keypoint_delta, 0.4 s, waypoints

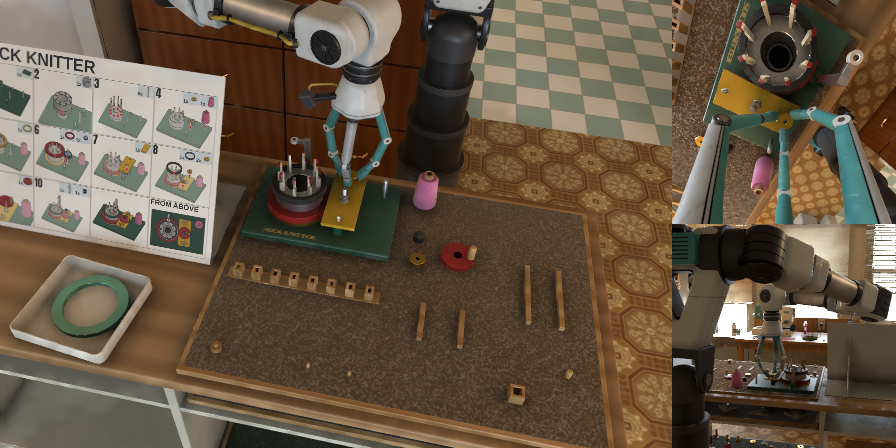R 53 714 797, -3 100 -1, 24 1 97, 19, tips 0 -15 198, 15 8 199, -13 8 199. Base. Camera 1583, 3 72 69, 100 -4 0

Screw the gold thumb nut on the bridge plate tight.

R500500500490500524507500481t500515495i477489491m522489491
